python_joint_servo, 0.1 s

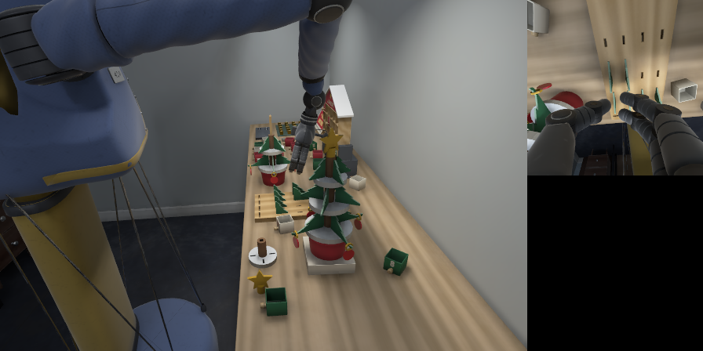R joints 99 17 -119 98 -60 19 -77, 692 15 148, -23 9 -97, -39 -92 0, 13, tips 0 -18 176, 15 17 178, -15 17 178. Torso joints 795. Base. Camera 356 -969 611, 19 88 -43, 97 -23 -6
arm.servo_j([1.734, 0.303, -2.081, 1.703, -1.044, 0.339, -1.342])
arm.gripper.move(0.013)
arm.move_thumb(0.000, -0.018, 0.176)
arm.move_index(0.015, 0.017, 0.178)
arm.move_middle(-0.015, 0.017, 0.178)
torso.move(0.795)
base.move(0.000, 0.000, 0.000)

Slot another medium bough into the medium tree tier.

arm.servo_j([1.725, 0.302, -2.115, 1.695, -1.032, 0.326, -1.444])
arm.move_thumb(0.000, -0.019, 0.176)
arm.move_index(0.015, 0.018, 0.178)
arm.move_middle(-0.015, 0.016, 0.178)
